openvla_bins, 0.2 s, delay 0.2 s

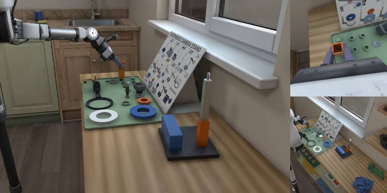R -126 -165 1423, 65 62 43, 23 38 -90, 28. Base. Camera 492, 1 -92 -39

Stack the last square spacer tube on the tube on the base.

134 103 103 130 133 136 1 128 128 128
